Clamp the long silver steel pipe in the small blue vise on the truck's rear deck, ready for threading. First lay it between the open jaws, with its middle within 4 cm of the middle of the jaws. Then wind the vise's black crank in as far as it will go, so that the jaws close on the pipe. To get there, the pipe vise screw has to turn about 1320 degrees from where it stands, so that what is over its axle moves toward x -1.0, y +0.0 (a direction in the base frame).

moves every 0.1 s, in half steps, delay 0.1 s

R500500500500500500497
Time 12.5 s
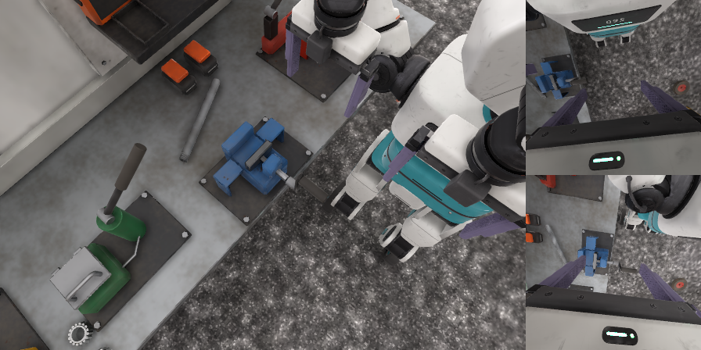C569 R521637346500600500574500433128e534594416 L558629288500600500574500433128e627581266

R491508502500510500500e487508501
R478520508502526500492e474518505
R463534512502538498500e478518508
R450546516502546498494
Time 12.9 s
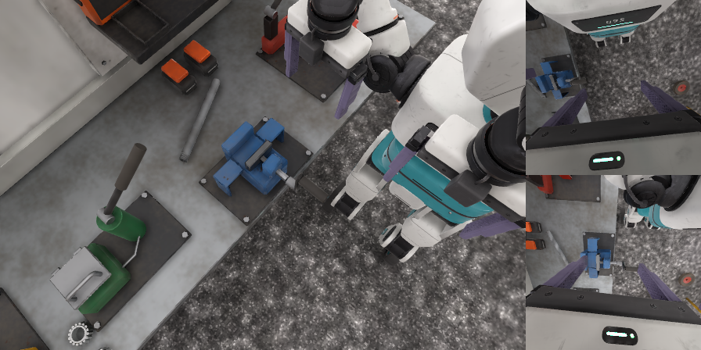C569 R517641347501600501561500421120e531597417 L558629288500600500574500433128e627581266

R443552519504552499500
R441554518504556499495
R441554518504560501500e500502502
R441554520505564503494e505494497
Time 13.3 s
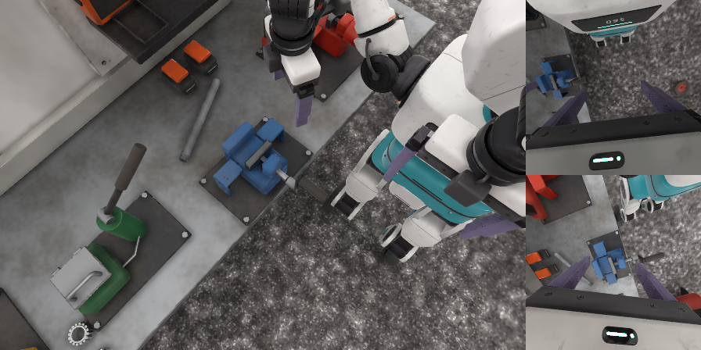C569 R504653351503600503523502403109e529599418 L558629288500600500574500433128e627581266

R441554520505570503500
R439554518505572503494e483508494
R439554518505574505500e479508492
R439554518507576506495e482500488
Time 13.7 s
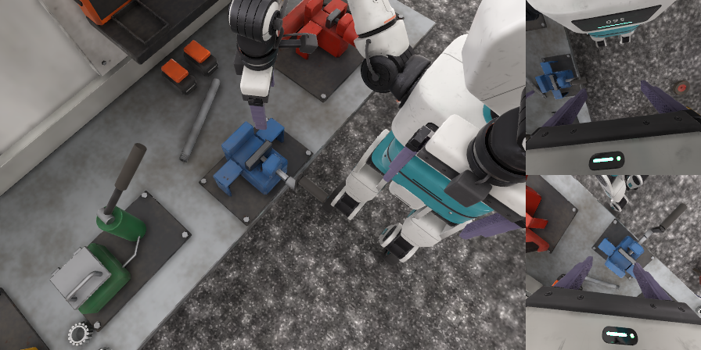C569 R491665355504600506469507405097e526599416 L558629288500600500574500433128e627581266

R441554520507576506500e481498482
R441554518507576506494e477500481
R439554518507576508500e474502480
R439554518507574508495e475498474
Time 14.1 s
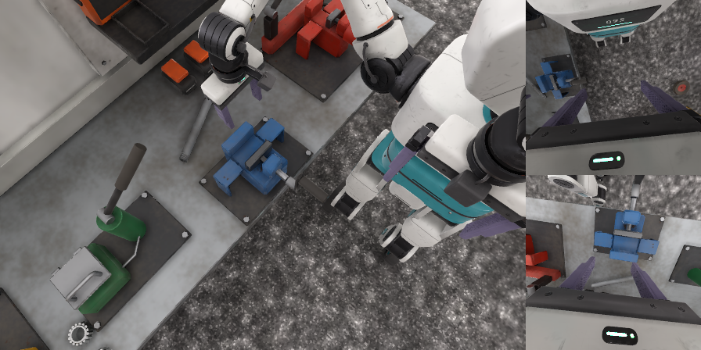C569 R478677360504599509422509438086e521599412 L558629288500600500574500433128e627581266

R441554520507572508500
R441554520507570508494
R441554518506564509500
R441556518506560509493
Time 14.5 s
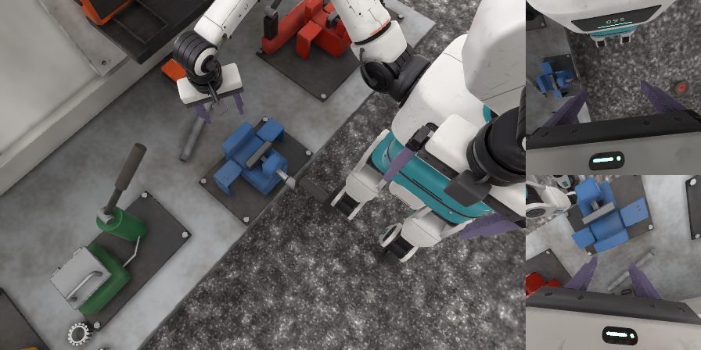C569 R466687363506599512402508481075e516599406 L558629288500600500574500433128e627581266

R441554518507554508500
R441554520507548508494
R441556518507542508500
R441556518505534505495
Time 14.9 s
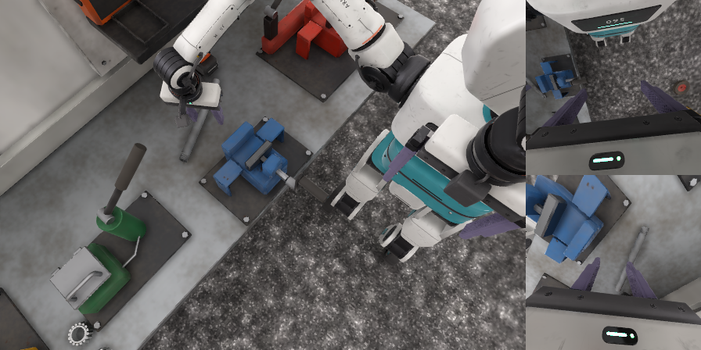C569 R452701368506599515403502524062e505605397 L558629288500600500574500433128e627581266

R443556519503520503500
R445554519503504503497
R456546515503494503500
R467532511502492500500
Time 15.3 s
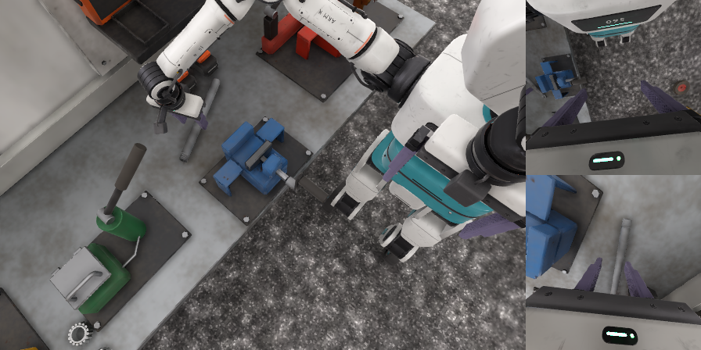C569 R441712372506598518405500532054e498612392 L558629288500600500574500433128e627581266

R482518506
R493506503
R498500500
hold
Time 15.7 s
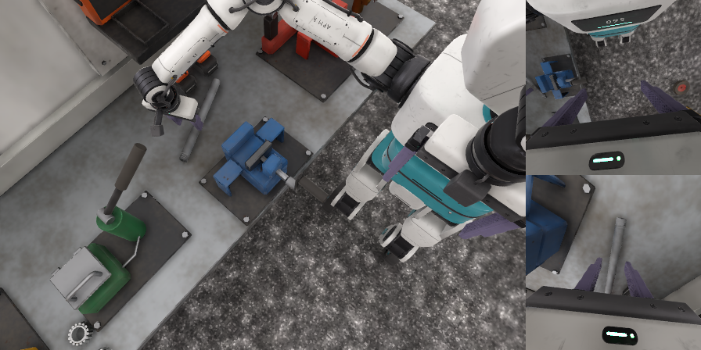C569 R438715373506598518404500530054e495616390 L558629288500600500574500433128e627581266

hold
R500512500
R500530502
R499546506500502500500
R499554506500504500500
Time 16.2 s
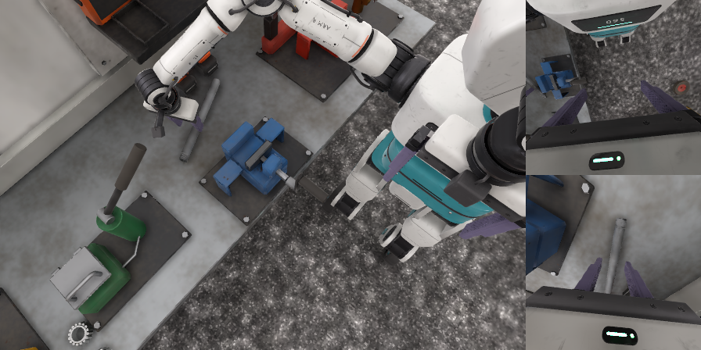C569 R438718373506598518404500529054e494618390 L558629288500600500574500433128e627581266

R499552506
R499544504
R500536502
R500532502
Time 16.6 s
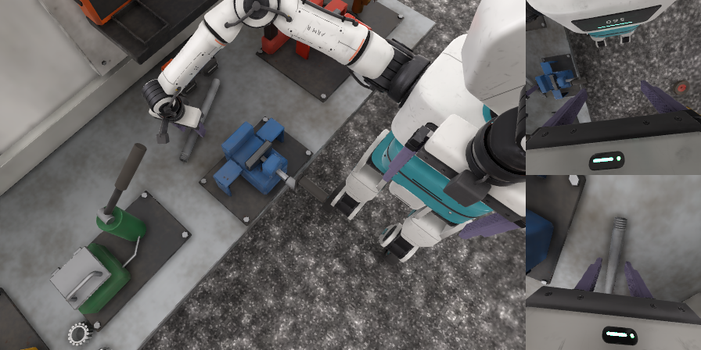C569 R438730375506598519405500531054e491624388 L558629288500600500574500433128e627581266

R500522502
hold
R500502500
R502500500500500500460
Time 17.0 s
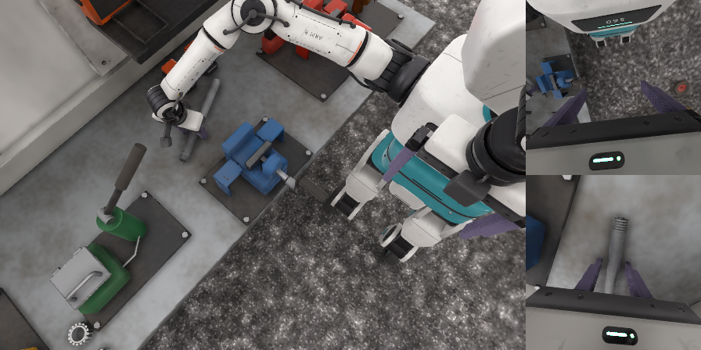C569 R438734375506598518405500531054e490625388 L558629288500600500574500433128e627581266

R502500500500500500460
R500500500500500500460
hold
R500500500500500500460
R500500500500500500471
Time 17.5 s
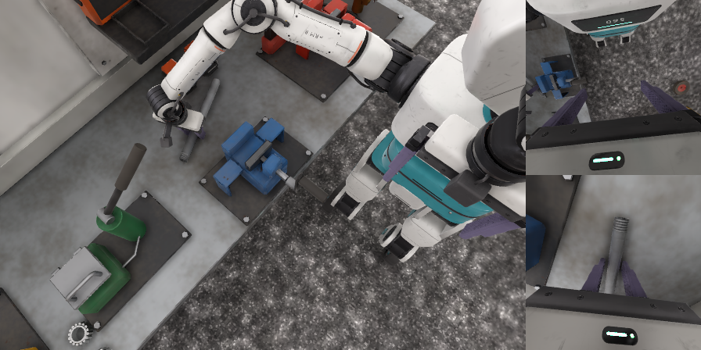C569 R438734375506598518405500531026e490625388 L558629288500600500574500433128e627581266

R500494498
R498472498e507482497
R497450495
R499442494
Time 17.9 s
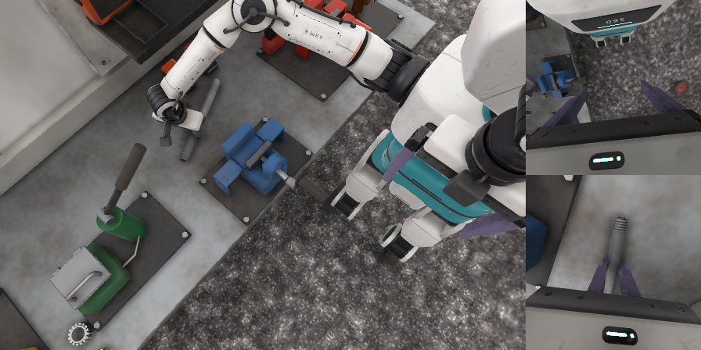C569 R437732375506598518405500531026e491624388 L558629288500600500574499433128e627581266

R501450496
R498470498
hold
hold
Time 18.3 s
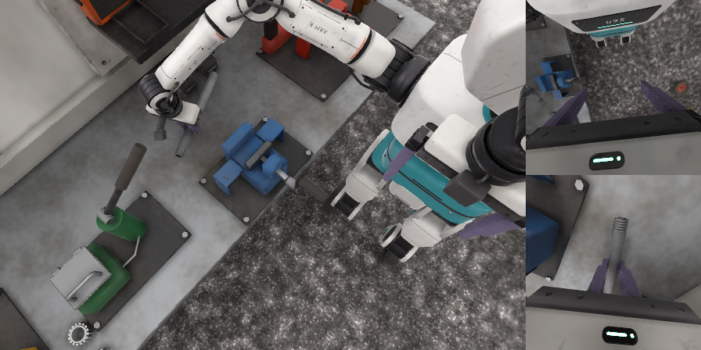C569 R437722374506598518405500531026e493619389 L558629288500600500574499433128e627581266

hold
R511474496502502500500
R521448490502504500500
R530422482502506500500
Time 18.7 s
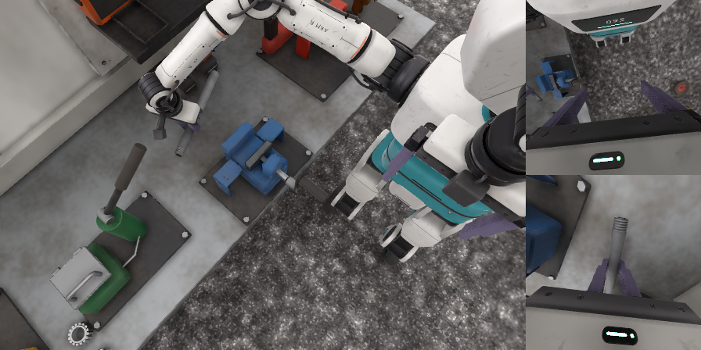C569 R439718373506598517405500533026e495616390 L558629288500600500574499433128e627581266

R537410479502508498500
R540406478502508498500
R540408476502508498500
R544412466502510498500e531464509
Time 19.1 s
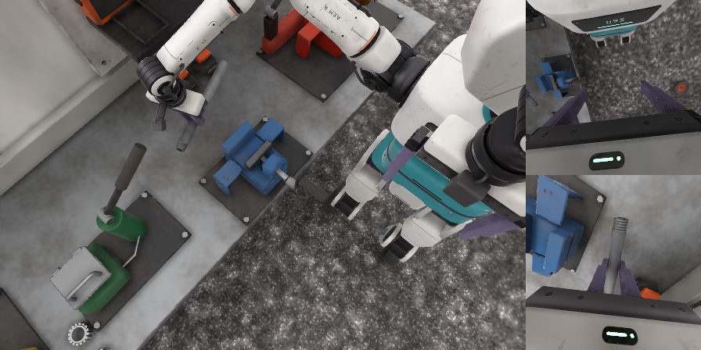C569 R446701369507598517407500538026e501607392 L558629288500600500574499433128e627581266

R548422455502512498500e524478513
R554444440500520498500e510494510
R557468426500530498500e500500498
R556490420500532500500e491504486
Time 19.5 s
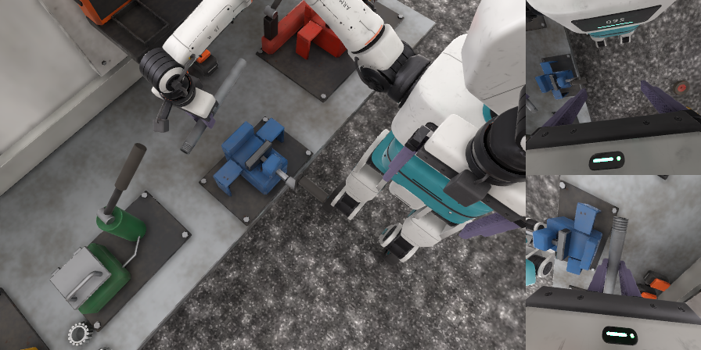C569 R459686355510598516415500553026e506602394 L558629288500600500574499433128e627581266

R552506421500528500500e489502475
R546514430500520498500e485506474
R537518440500512498500e485508474
R526530452500508498500
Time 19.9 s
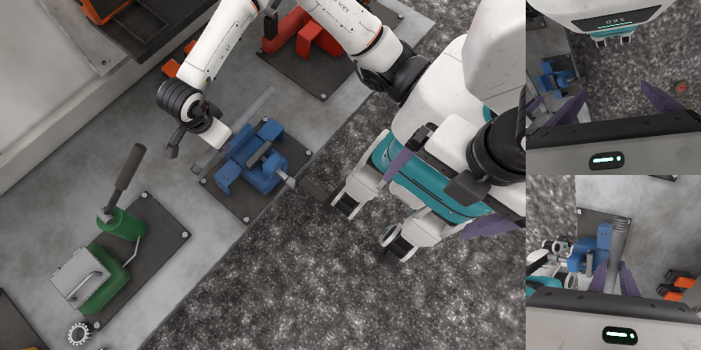C569 R468689340512598515425499566026e503603389 L558629288500600500574499433128e627581266

R520544465e481518482
R512554482e476530497
R505560495
R500554500
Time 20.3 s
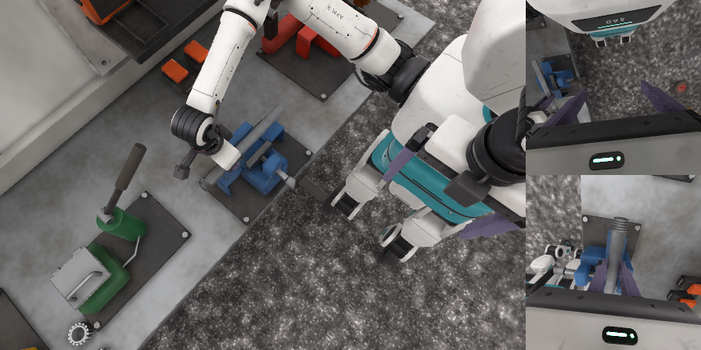C569 R471699335513598514426500567026e500607386 L558629288500600500574500433128e627581266

R500544500
R502532500
R502522502
hold
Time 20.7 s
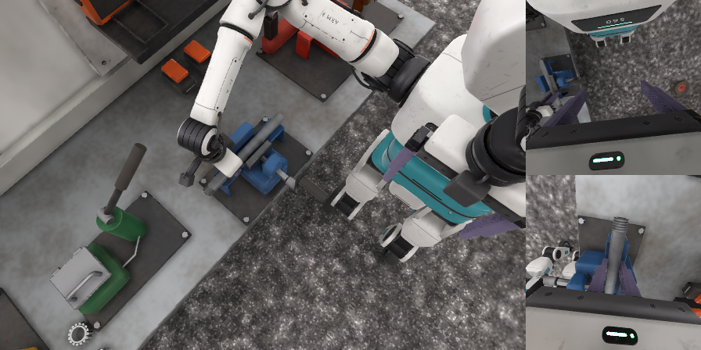C569 R471709335513598514426500567026e497611385 L558629288500600500574500433128e627581266

R502502500500502500510
hold
hold
hold
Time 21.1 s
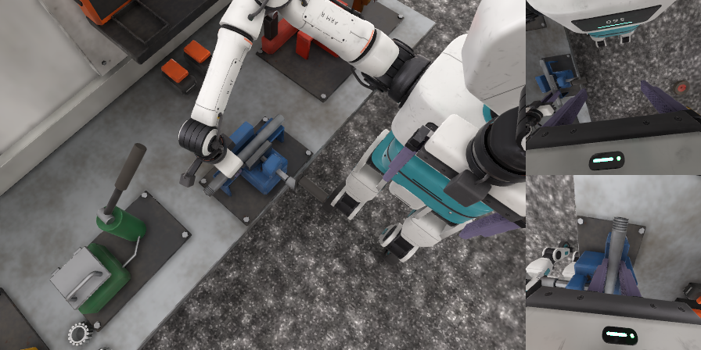C569 R471709335513598514426500568035e497611385 L558629288500600500574500433128e627581266

hold
hold
hold
hold
R498476500 L493512503507490497496
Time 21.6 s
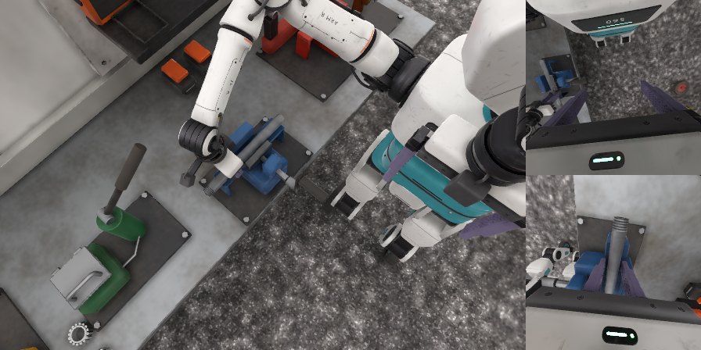C569 R471709335513598514426500568036e497611385 L558629288500600500574500433128e627581266

R498448500 L488524508513478495500
R500424500 L481536512518466492500
R502410500 L478544516522460490500
R500404500 L474546515525458489500e480518479
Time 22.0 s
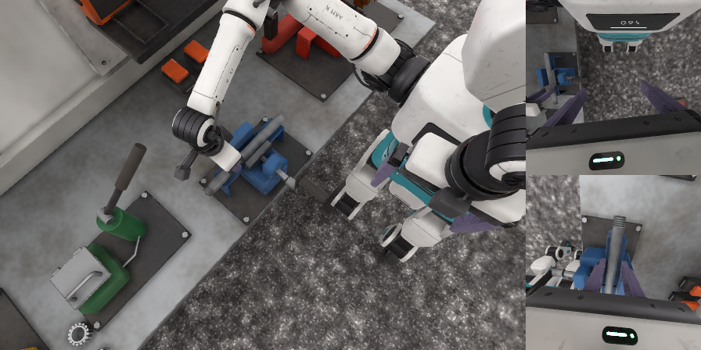C569 R471694335513598514426500568036e501606387 L555636290505599513588502452128e623584263

R500408500 L472546515527458489500e484516478
R500426500 L472546515526456491496e487518475
R500448500 L472546515524456491500e490520471
R500474498 L472544515525458489496e489520473
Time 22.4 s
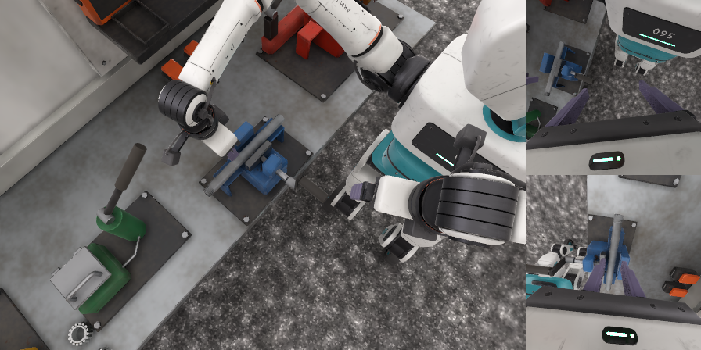C569 R471677335513598514426500568036e504601388 L549646293505594533599501483120e620588257

R500492500 L470542514524458491500
L468544514524456491496
L471544512524456491500
L471544512524458491496
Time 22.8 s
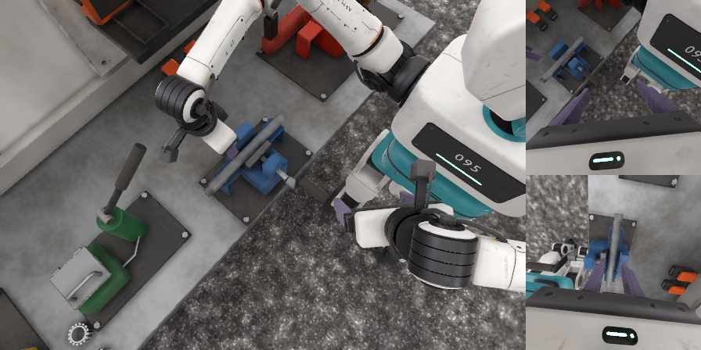C569 R471676335513598514426500568036e505601387 L543655296499587549599494512112e618591253

L469542512525458489500e499518475
L467542511525456489496e499516477
L467544511524456491500e501518476
L467544509524456491496e502522474
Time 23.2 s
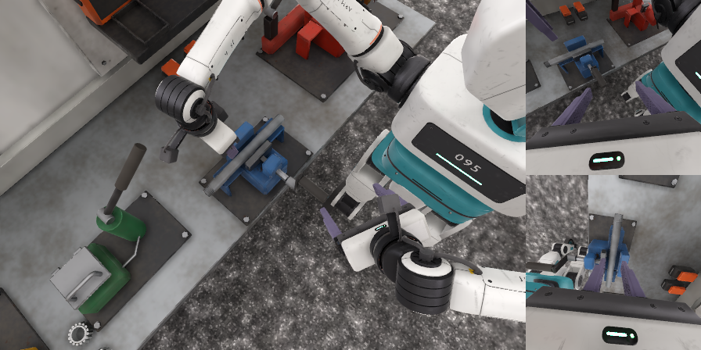C569 R471676335513598514426500568036e505601387 L535666299486576564587480544104e617596246

L467542509524456491500e500522473
L469542512524458491496e499522475
L468542516524460491500e494524478
L466550527518470494496
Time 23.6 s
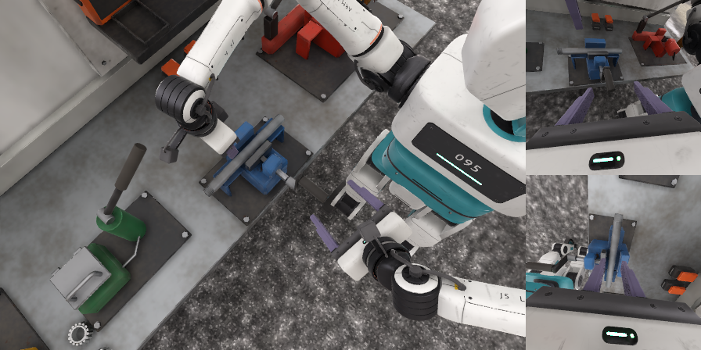C569 R471676335513598514426500568036e505601387 L528675302469565570568463564096e617602240

L465556542509482496500
L467556550504492499496
L473548549
L479536541500500502496
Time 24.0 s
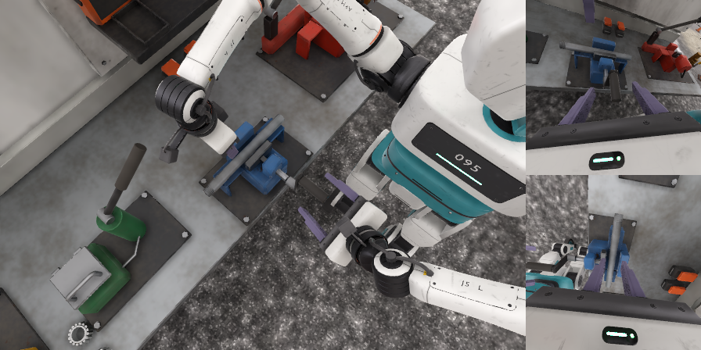C569 R471676335513598514426500568036e505601387 L521687312465562570561459567088e607609241

L483526531
L490514516500500500496
L497504505
L500500500500500500496
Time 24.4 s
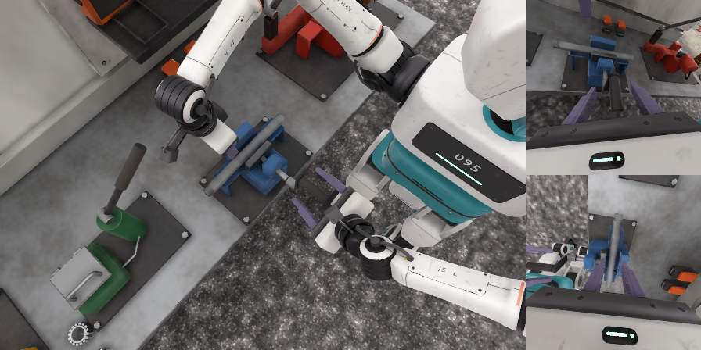C569 R471676335513598514426500568036e505601387 L519690316465562570562459567080e603611243

hold
L500500500500500500496
hold
L502500500500500500496
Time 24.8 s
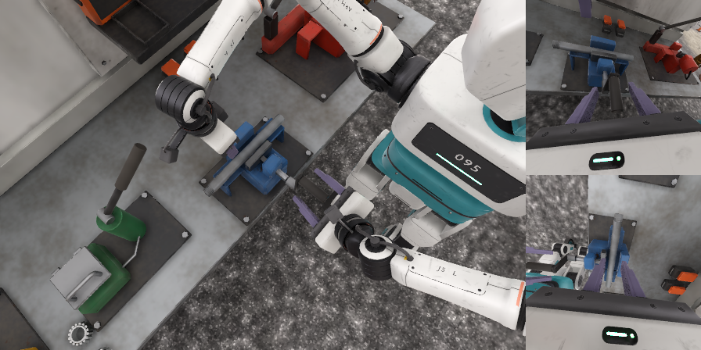C569 R471676335513598514426500568036e505601387 L519690317465562570562459567072e603611243

hold
L500500500500500500496
hold
L500500500500500500496
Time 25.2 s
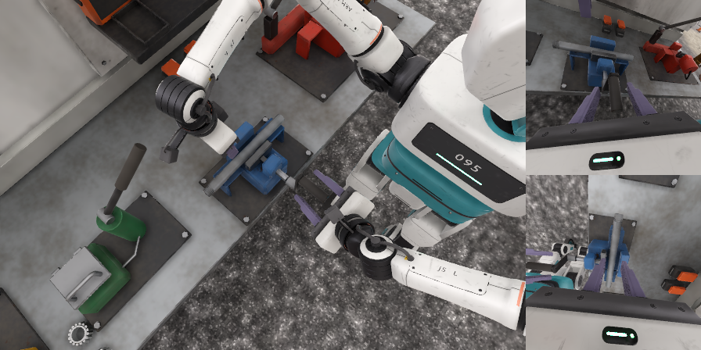C569 R471676335513598514426500568036e505601387 L519690317465562570562459567064e603611243

hold
L500500500500500500496
hold
L500500500500500500496
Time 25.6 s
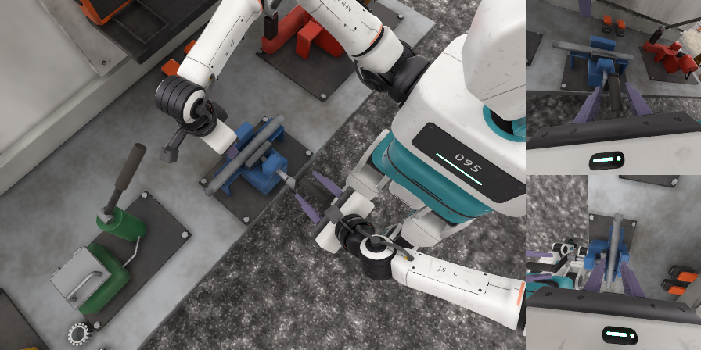C569 R471676335513598514426500568036e505601387 L519690317465562570562459567056e603611243

hold
L500500500500500500496
hold
L500500500500500500496
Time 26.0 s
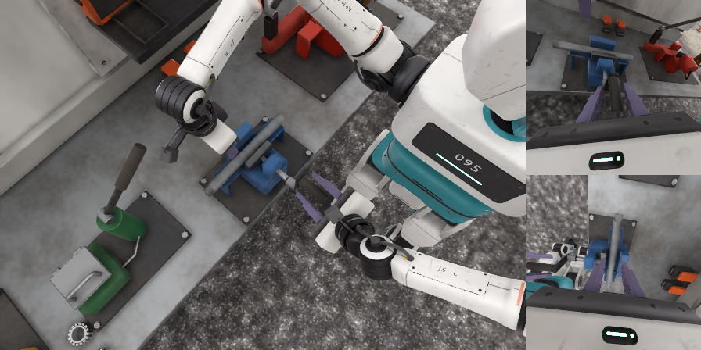C569 R471676335513598514426500568036e505601387 L519690317465562570562459567048e603611243

hold
L500500500500500500496
hold
L500500500500500500496
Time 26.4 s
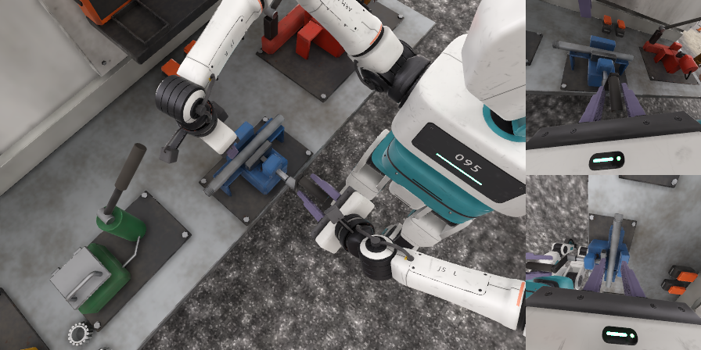C569 R471676335513598514426500568036e505601387 L519690317465562570562459567040e603611243

hold
L500500500500500500496
hold
L500500500500500500496
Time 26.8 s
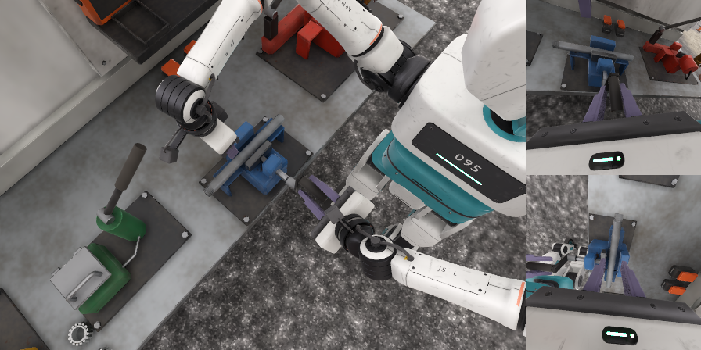C569 R471676335513598514426500568036e505601387 L519690317465562570562459567032e603611243

hold
L498502498498500500496
hold
L497504495500498500496
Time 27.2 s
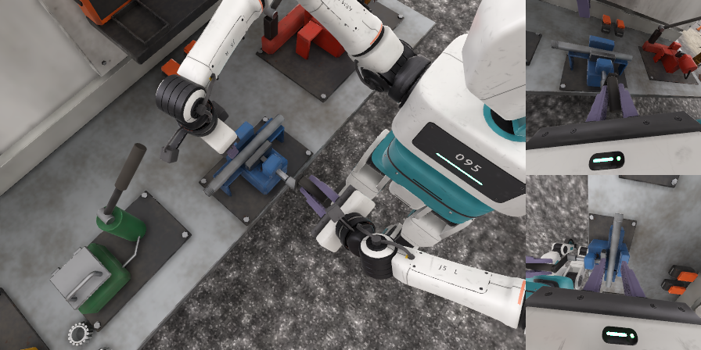C569 R471676335513598514426500568036e505601387 L520690317465562570562459567024e603611243

hold
hold
hold
L495504495500498500496
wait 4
R497502497
hold
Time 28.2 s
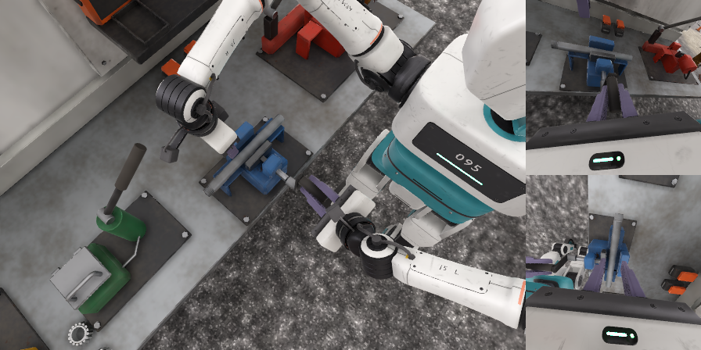C569 R471676335513598514426500568036e505601387 L520690317465562570562459567023e603611243

hold
hold
L512508513
L530516533
L550538556
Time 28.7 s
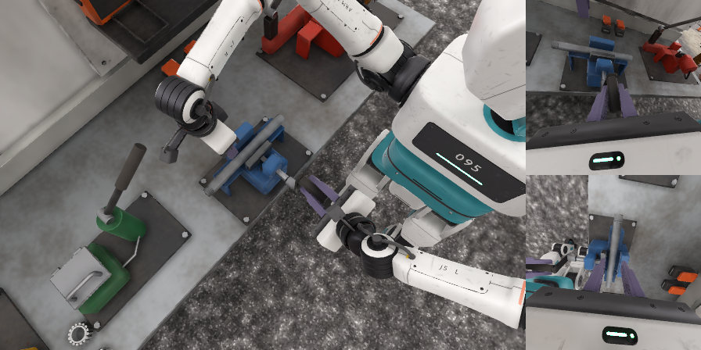C569 R471676335513598514426500568036e504601387 L520690318464562570562460567023e603611243

L557560561
L546582551
L535598536
L514604513
